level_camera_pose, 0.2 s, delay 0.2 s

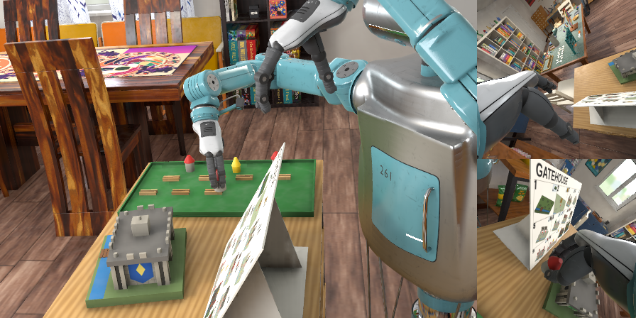R -93 571 1209, 3 100 -2, 2 -2 -100, 21, tips 15 26 124, 24 63 126, 6 62 125. L 67 260 828, 0 100 0, 90 0 44, 96, tips 15 12 123, 21 -106 124, 4 -106 125. Base. Camera 734, -3 40 92, 100 8 0
R477643552503600498502498400021t500500500i500500500m500500500 L517565457500600500590500544096t500500500i500500500m500500500 B500500500

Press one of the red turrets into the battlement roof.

R459643526501600497474498403006t501507499i499495499m500498500
